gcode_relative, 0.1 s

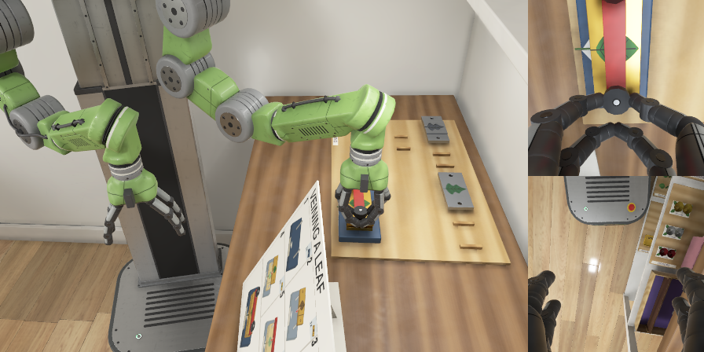R 316 38 92, 0 0 -100, 0 100 0, 126, tips 18 -74 147, 18 74 147, -18 74 147, -18 -74 147. L 348 489 76, 1 0 -100, 28 96 0, 22, tips 20 19 145, 18 -19 146, -18 -6 145, -18 3 146. Base. Camera 1057 242 755, -79 6 -61, 12 99 -7

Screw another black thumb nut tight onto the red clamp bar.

T2 G91 G1 X0.0 Y0.0 Z0.0 A0.0 B0.0 C0.0 S7.0
